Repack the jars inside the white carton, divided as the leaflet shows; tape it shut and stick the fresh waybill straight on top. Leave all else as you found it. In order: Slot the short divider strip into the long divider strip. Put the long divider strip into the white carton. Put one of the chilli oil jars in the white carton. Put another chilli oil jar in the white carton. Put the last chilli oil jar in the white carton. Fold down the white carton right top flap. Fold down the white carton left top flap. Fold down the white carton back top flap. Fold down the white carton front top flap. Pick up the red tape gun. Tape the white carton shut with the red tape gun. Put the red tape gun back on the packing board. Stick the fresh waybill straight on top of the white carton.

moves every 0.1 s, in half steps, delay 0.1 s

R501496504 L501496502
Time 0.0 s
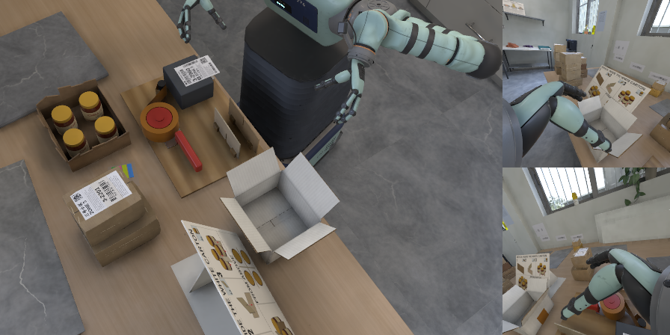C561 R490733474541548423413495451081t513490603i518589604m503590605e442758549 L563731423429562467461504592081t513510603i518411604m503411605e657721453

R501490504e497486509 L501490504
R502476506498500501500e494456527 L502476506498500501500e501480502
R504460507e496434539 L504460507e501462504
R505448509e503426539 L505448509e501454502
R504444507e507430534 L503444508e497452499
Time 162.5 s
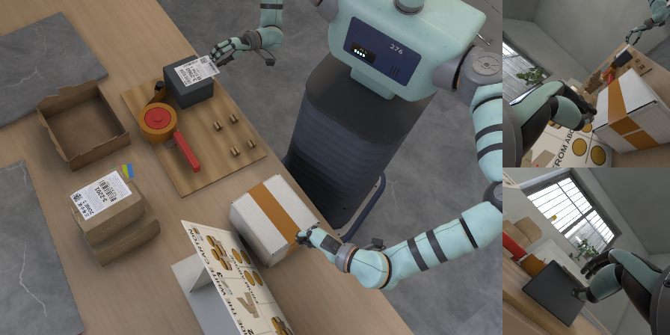C561 R498795504425547454460412475028t512519605i518560605m503560606e540738576 L553775355461588526573547451000t510465602i519461604m504458605e642709354

R476498485
R471498482e473508490
R472498484
R484498489
R497496497
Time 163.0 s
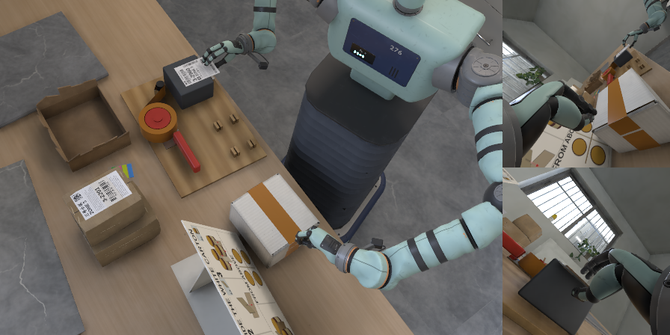C561 R492796500425547453460412475028t512519605i518560605m503560606e535740574 L553776355461588526573547451000t510465602i519462604m504458605e642710353

hold
hold
Rt500503500i500497500m500496500
Rt500506500i500495500m500494500
hold
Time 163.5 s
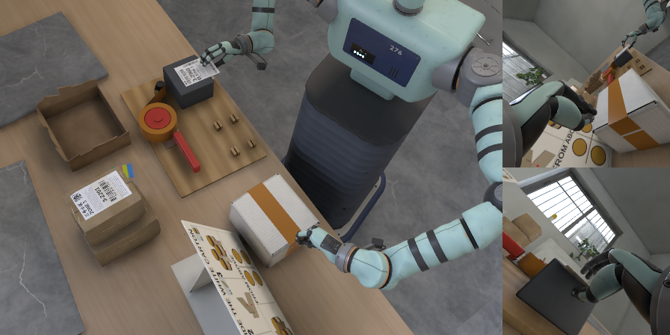C561 R491795499425547454460412475027t512519605i518559605m503559606e535740574 L553775355461588526573547451000t510465602i519462604m504458605e642710353

Rt500505500i500495500m500494500
Rt500504500i500495500m500494500
Rt500504500i500495500m500494500
Rt500505500i500495500m500494500
Rt500505500i500495500m500494500
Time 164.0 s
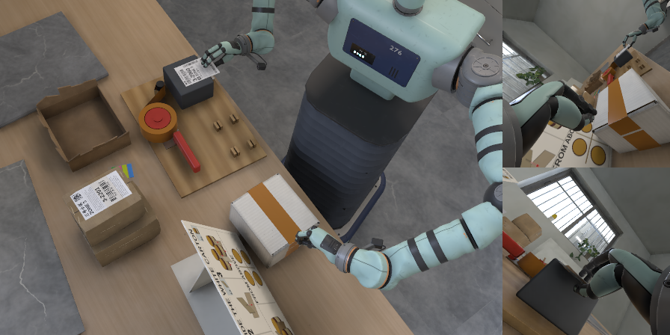C561 R491795499425547454460412475012t513527605i518552605m503550606e535740574 L553775355461588526573547451000t510465602i519462604m504458605e642710353

Rt500505500i500495500
Rt500505500i500495500m500499499
Rt500506500i500494500
Rt501507497i499495498m501494497
Rt502518492i499487494m501489496
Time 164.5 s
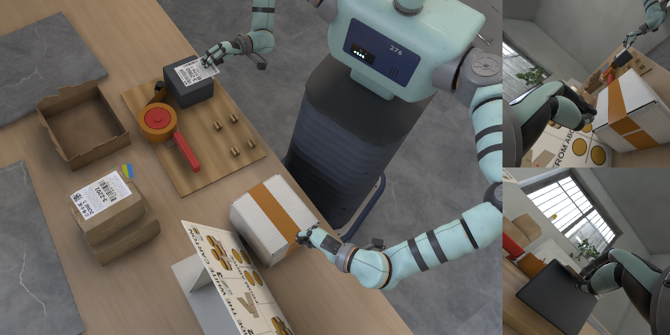C561 R491795499425547454460412475003t513532605i518547606m503548606e535740574 L553775355461588526573547451000t510465602i519462604m504458605e642710353

Rt504528484i498480488m501486493
R500498500t504529483i498479487m501485492
R501492502t504527485i498479488
R504486505m502485492
R508478506
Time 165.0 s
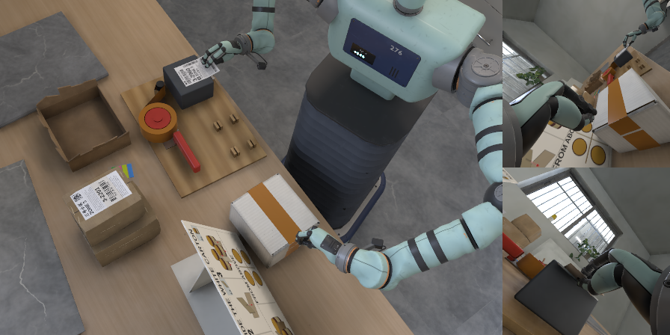C561 R491794499425547453460412475000t513537603i518544604m502545606e535740574 L553775355461588526573547451000t510465602i519462604m504458605e642710353

R513470508t504528484i499482491m501488494
R518456511t504531482i499486492m500492495
R523446513t504533481i499488493m499494497
R520442510
R515444508e497450509
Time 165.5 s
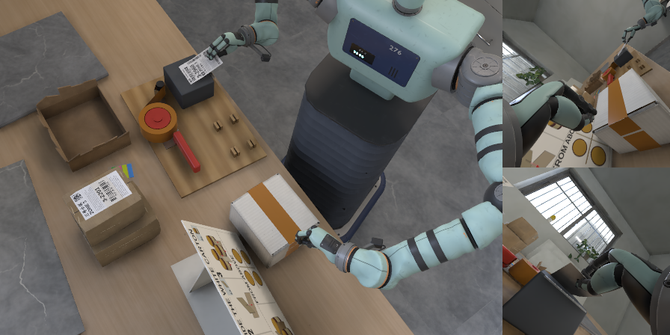C561 R494786502425547454460412475000t514534604i518541603m505541604e536731577 L553775356461588526573547451000t510465602i519462604m504458605e643709353

R508464506e495468504
hold
Rt503530482i498485492
R503496501
R504492499
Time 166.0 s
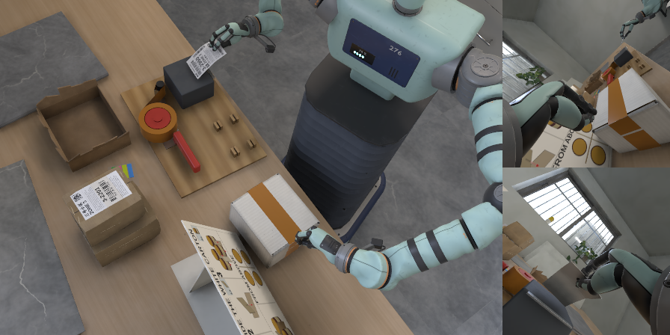C561 R496779502425547454460412475000t514534604i518541604m502541604e535724578 L553775355461588526573547451000t510465602i519461604m504458605e642710353

R509474482
R513456464
R512462447498498501500
R506478435499494503500
R494490418497490503500e459556473
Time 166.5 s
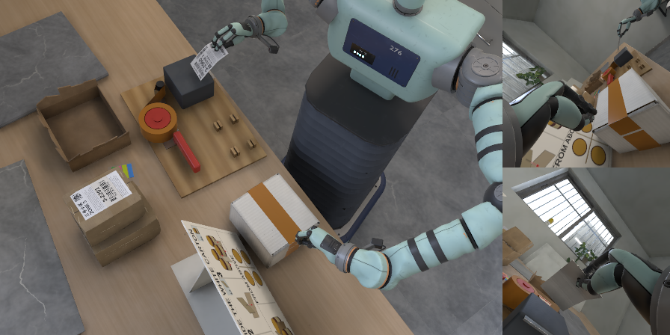C561 R498772493425547453460411476000t514535604i517542604m502541604e532728577 L553775355461588526573547451000t510465602i519461604m504458605e642710353

R482496407497484503500e442558460
R474498410497480503500t502529483i499483491
R473498414497480503500
R474496416497482503500
R474498416495482504500e452540451
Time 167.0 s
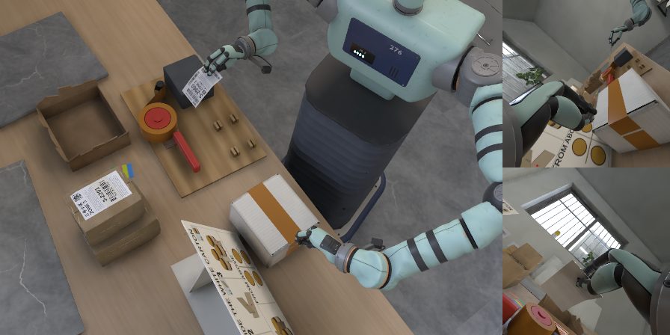C561 R492771468431542441467409473000t513535604i517542604m502541604e519743565 L553775355461588526573547451000t510465602i519461604m504458605e642709354

R478498421495482504500e453534448 Lt499501500
R483498423497484503500e459532448
R490498425499486503500
R497496427499488503500
R506496429499490503500t501529482
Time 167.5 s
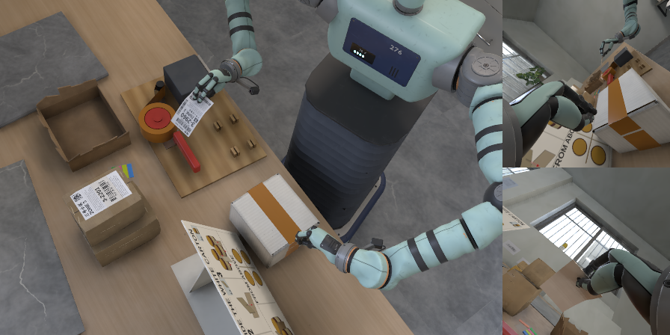C561 R487771448438538431474407472000t513535604i517542604m502541604e511751554 L553775355461588526573547451000t510465601i519461604m504458605e642709354

R514496428498492501500
R521496430498496501500
R528494434499498503500e494546439 Li499500500
R537494435e497546435 Lt499500500
R544494435500500500500e509550432
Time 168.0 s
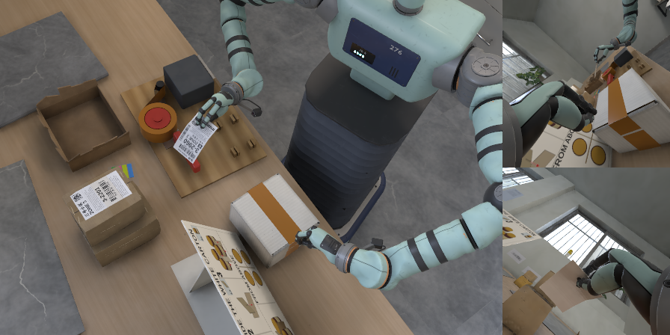C561 R491771429440535428478406473000t513535603i517542604m502541604e508764539 L553775355461588526573547451000t510465601i519461604m504458605e643709354

R551494437498502501500e521552430
R560494440498504501500e530552425
R567492442500508500500e539552422
R571492442500510500500e549550418
R575492446500510500500e555544418
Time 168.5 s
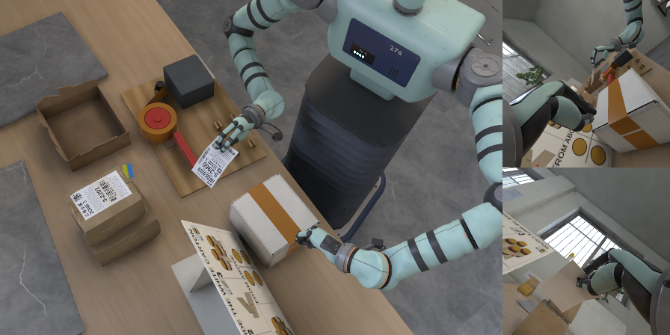C561 R505770411437534430477406475000t513535603i517542604m502541604e515778519 L553775355461588526573547451000t510465601i518460605m504458605e643709354

R575492447500510500500t500529482e559536419
R575492447500510500500
R576490449500510500500
R576490449500510500500
R575492447500510500500e569504422
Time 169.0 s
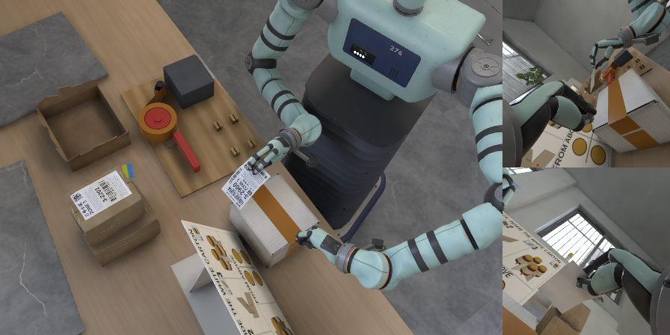C561 R528768394429534438474406478000t512535603i517542604m502541605e537789492 L553775355461588526573547451000t510465601i518460605m504458605e643709354

R575492447500510500500e567496423
R569492454502510499500e558490428
R542494473e532490456
R513496494
hold
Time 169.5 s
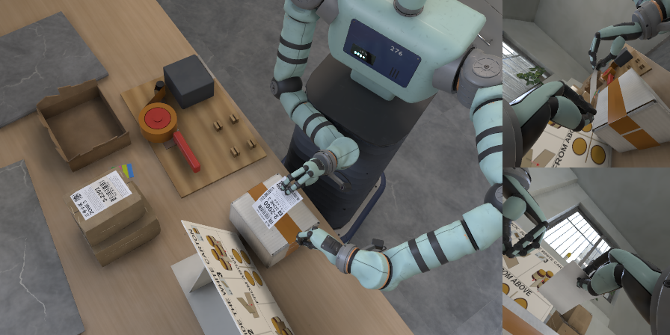C561 R543767383424534445473406480000t512535603i517542604m501541605e549787478 L553776355461588526573547451000t510465601i518460605m504458605e643709354

hold
hold
hold
hold
R497498503
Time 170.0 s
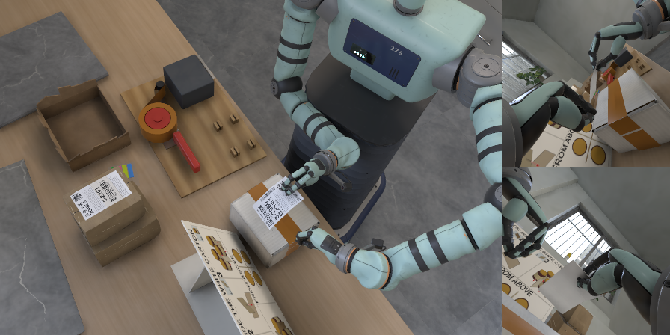C561 R543767383424534444473406479000t512535603i517542604m501541605e549787478 L553775355461588526573547451000t510465601i518460605m504458605e643709354

R497498503
hold
hold
R496518501499496511500 L480494515499494498500
R491538499502492518500 L458490527499488496500
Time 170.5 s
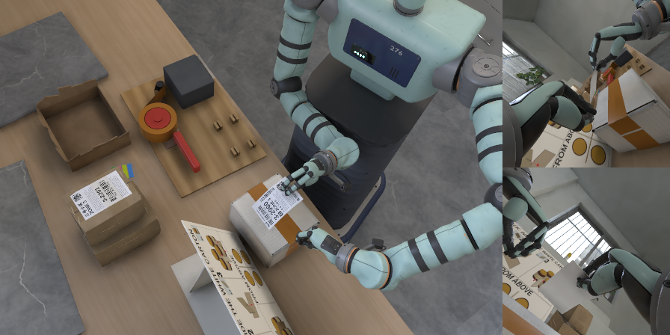C561 R543769383424532444476405479000t512535603i517542604m501541605e547787479 L551775356461588525574547452000t510465601i518460605m504458605e642709354

R494542502504492513500 L449488530499486496500
R500540506505496503500 L449488532497486497500
R508534510506498494500 L454492532497486497500
R512530511509498489500 L456496532497488497500
R514528510510500486500 L461504534497492499500
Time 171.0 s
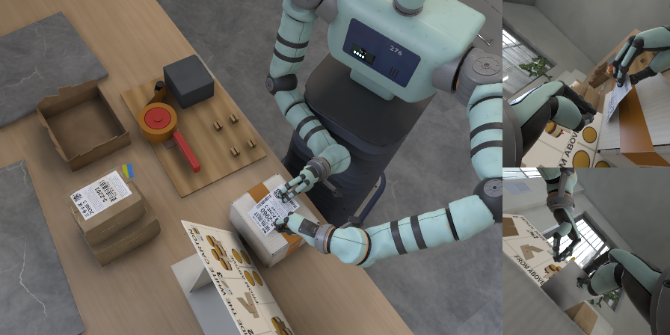C561 R543779384425532442480406474000t512535603i517542604m501542605e546788482 L539774363461590519581543461000t510465601i518460605m504458605e636707354

R511522509512500485500 L467514534499494498500
R506512506507500489500 L472524537
L478530535
L484530527
L491532518
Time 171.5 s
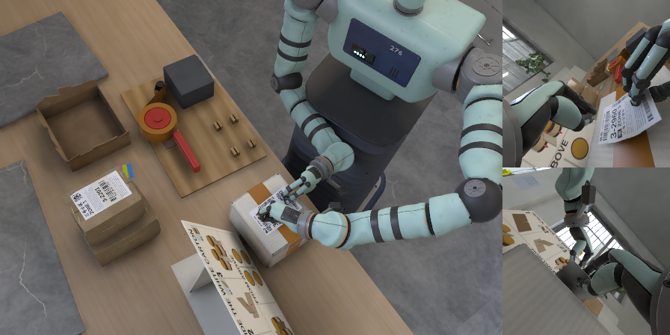C561 R545784385428542444472410468000t512535603i517542604m501542605e550789484 L531780372462591518583542463000t510465601i518460605m504458605e628712356

L497530511
Rt500529483i499482490 L499526504
L501520502
L501514504
L501508504t500496498i500504498m500503499
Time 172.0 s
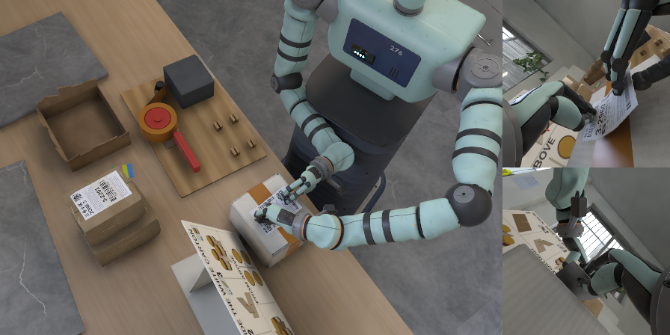C561 R545784385428542444472410468000t512535603i517542604m501542605e550789484 L530788373461591518583542463000t510464601i518460605m504458605e627719357

L501506502t501494498i499506497m500504498
Lt503483492i498513493m500508496
Lt505474486i497518490m501511494
Rt499523489i500486493m502493497
Rt499508497i500495498m501498499 Lt506476487i498515491
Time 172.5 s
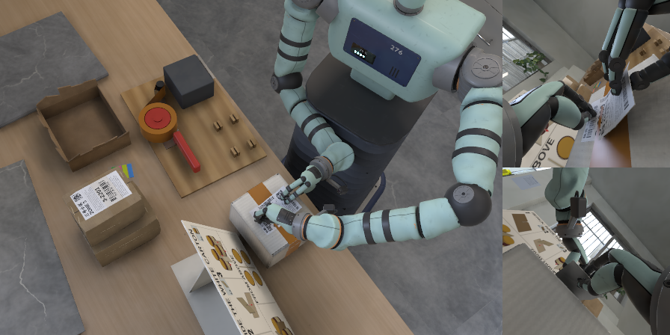C561 R545784385428542444472410468000t512535603i517542604m501542605e550789484 L530788374461590518583543463000t510460600i517465603m502458604e627719357

Rt500499500i500501500m500501500
Ri500502500
Rt500499500i500502500m499502500 Lt506476486
Rt500498500i500503500m499503500
Rt500494500i500506501m499507500 Lt505482491i499510494m501509496
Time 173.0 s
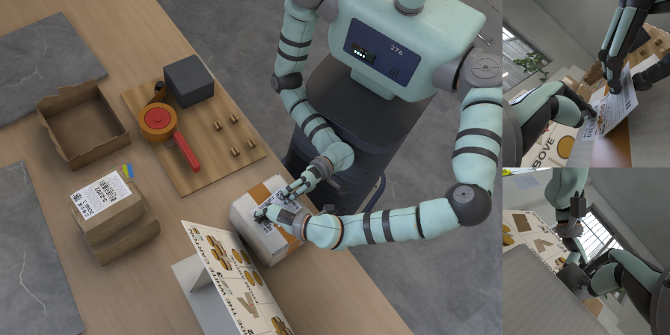C561 R545784385428542444472410468000t512533604i516545604m501543605e550789484 L530788374461590518583543463000t510459601i517465603m503458605e627719357

Rt501492500i501506501m501509500 Lt503490496i500505498m501506498
Rt501492500i501505501m501507500 Lt502497499i501500500m501503499
Rt501494500m502504500 Lt501504501i501496501m502501500
Rm502501500
R502498506i500501500 Li500497501
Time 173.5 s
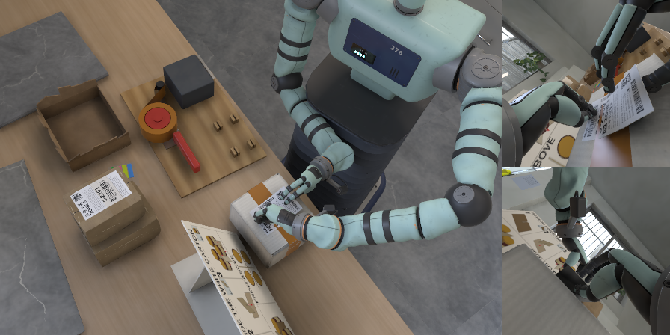C561 R545784385428542444472410468016t513523604i517551605m502552605e550789484 L530788373461590518583543463000t510461602i519463604m503457605e627719357

R504498507 Lt501497499i500501500m500503499
R506496506t500501500 Lt503485493i499509496m501507497
R509496508 Lt505475486i497516491m501511494
R509496508t499503500 Li498517490
R509494509e497500499 Lt508475486m501512494
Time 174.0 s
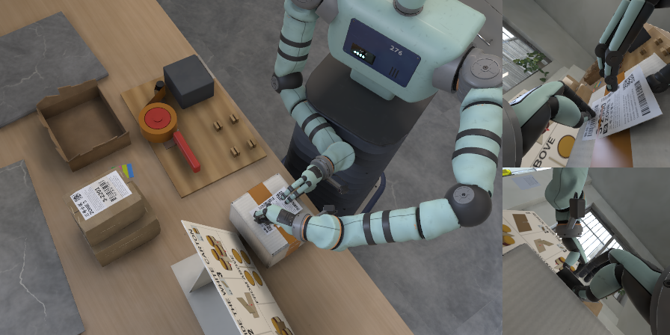C561 R546784386428542444472410468017t513523605i517552605m503552605e550789485 L530788373461591517583543463000t509459601i516464603m505456605e627719357

R509494509t499503500 L502506506500500500500
R509494509
R511496509t499503499
R511496509
R511494509 Lt505483491i500509495m501510495
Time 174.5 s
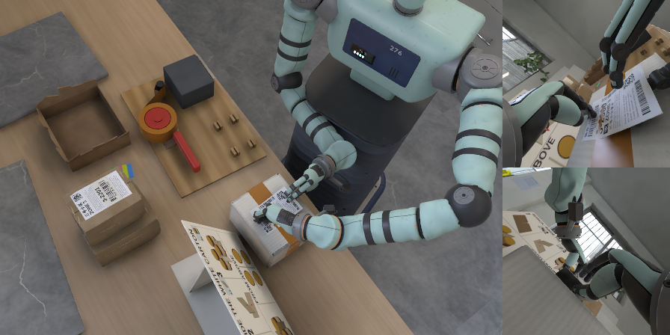C561 R547784387428542444472409468015t513525605i517552605m503552605e550789485 L530788373461590518583543463000t510458601i517466602m503457605e627720357

R511494509 Lt504490495i500504498m501507497
R512494511t500503499 Lt502497499i502499501m501504499
R514494510 Lt502504501i503495502m502502500
R516494511
R520492515
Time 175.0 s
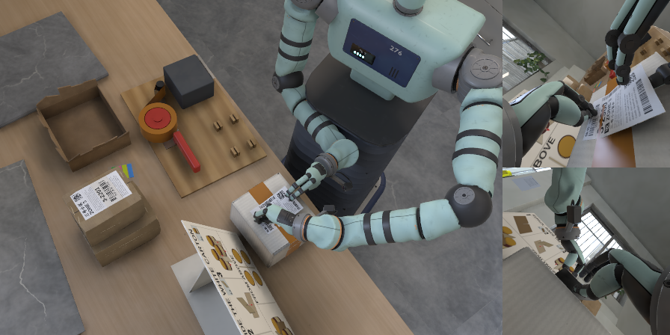C561 R550784388428542444472410468014t513526605i517552605m503552605e551790486 L530788373461590518583543463000t511460602i519463604m503457605e627720357

R520492516
R520490516t500501500 Lt502491496i499505498m500506498
R523484518t500499500 Lt504480490i498513494m501510495
R523480520 Lt505475485i497516491m501512493
R515486514 Lt505478487m502511494
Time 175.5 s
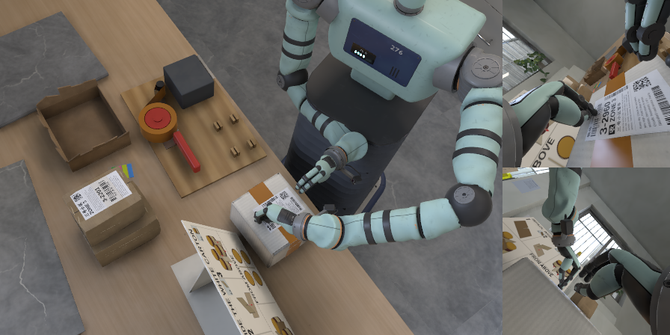C561 R555781392429542444471410468012t513527604i517552605m503552605e554790488 L530788374461590518582543463000t510456600i518464603m501458605e627720357

Li499516491
Li499514491
Li499513492
R496496508t500496500i500504500m500504500 L508504504t502487493i500509494m498509495
R475494538t500491500i500509500m500509500 L530502520t501494498i500503497m498506497
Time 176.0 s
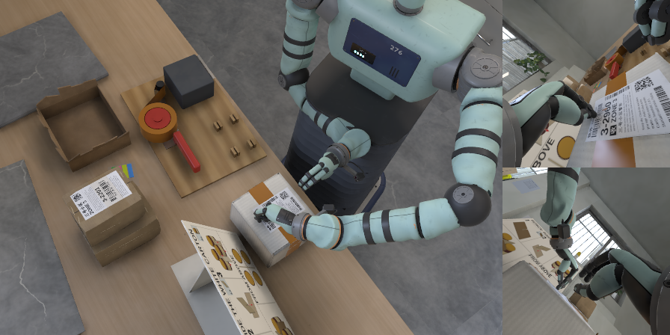C561 R556780393429542444471410468013t513526604i517552605m503552605e555790489 L530788374461590518583543463000t513455600i517466602m506458605e627720357

R448492570t500486500i500515500m500514500e446506566 L550500536t500502503i501498499m498503499
R429486579501498497500t500483500i500517500m500516500e429500579 L549498540t501509506i502498500m502505500
R418484570504494492500t500481500i500518500m500518500e425492578 L538498532i501494501m501502500
R406486553504492488500t500481500i500518500m500519500e420482571 L529500524i501495501
R396486541504490486500t500482499i500517499m500519500e415470568 L528502522t499510503i501494502m501500499
